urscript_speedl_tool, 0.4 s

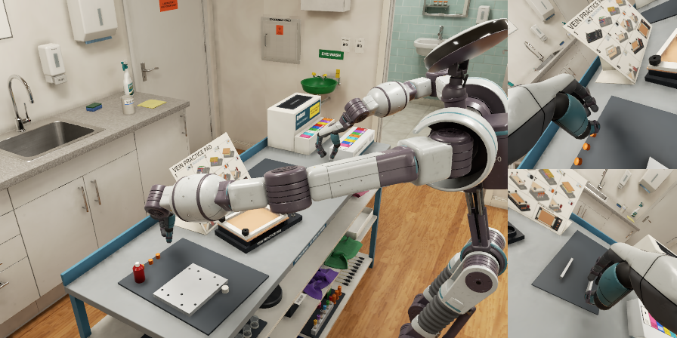R 314 859 1887, 0 100 -1, -83 0 56, 24, tips 21 35 153, 30 80 155, 6 80 154. L -335 923 1359, -2 100 5, 32 6 -95, 20, tips 21 -38 153, 33 -78 155, 9 -78 154. Base. Camera 1023, -1 44 90, 100 3 0

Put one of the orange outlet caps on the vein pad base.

speedl(in_tool([0.000, 0.000, 0.000, 0.00, 0.00, 0.00]), a=5) # right
rq_move(202) # right
set_thumb([0.000, 0.000, 0.000]) # right
set_index([0.000, 0.000, 0.000]) # right
set_middle([0.000, 0.000, 0.000]) # right
speedl(in_tool([-0.091, 0.012, 0.097, 0.02, 0.00, -0.19]), a=5) # left
rq_move(212) # left
set_thumb([0.000, 0.000, 0.000]) # left
set_index([0.000, 0.000, 0.000]) # left
set_middle([0.000, 0.000, 0.000]) # left
set_base([0.000, 0.000, 0.000])
